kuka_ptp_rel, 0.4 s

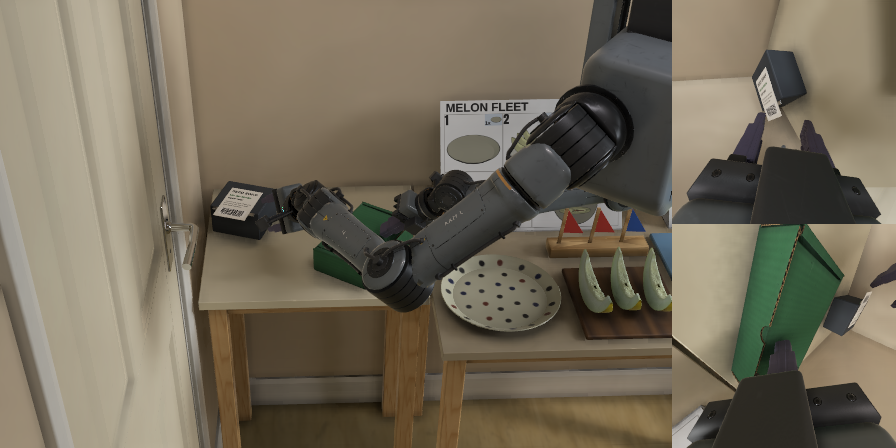R joints 7 0 -51 91 41 -52 -115, 501 38 74, 70 12 -70, 55 54 64, 0. L joints 35 34 -50 79 -16 -28 -41, 692 195 125, 77 -24 -59, -52 30 -80, 52. Torso joints 470. Base. Camera -412 1426 1289, 49 -65 -59, -80 -60 0

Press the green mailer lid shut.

R: PTP_REL {A1 -0.03, A2 0.02, A3 -0.04, A4 0.04, A5 0.06, A6 -0.02, A7 -0.02}
L: PTP_REL {A1 0.88, A2 -1.62, A3 -3.50, A4 -12.96, A5 12.15, A6 20.95, A7 -11.84}
